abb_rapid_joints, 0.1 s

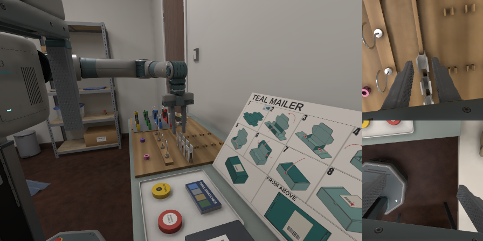R joints -17 128 20 121 122 -71 38, 456 -394 276, 0 0 -100, 0 -100 0, 128. L joints 88 30 -90 94 -92 89 -11, 636 132 88, 0 0 -100, 97 24 0, 33. Torso joints 709. Base. Camera 612 -589 352, 5 96 -29, 100 -6 -3
T_ROB_R: MoveAbsJ [-16.6,128.2,19.6,120.6,122.0,-71.4,37.6], vmax, fine, tool0;
T_ROB_R: g_MoveTo 128.0;
T_ROB_L: MoveAbsJ [87.6,29.6,-90.2,94.3,-92.5,88.9,-11.4], vmax, fine, tool0;
T_ROB_L: g_MoveTo 33.3;
Set_torso [708.6];
Set_base [0.0,0.0,0.0];

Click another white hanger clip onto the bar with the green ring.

T_ROB_L: MoveAbsJ [86.1,29.5,-90.9,94.2,-94.0,87.5,-11.3], vmax, fine, tool0;
Set_base [0.0,-0.1,0.0];
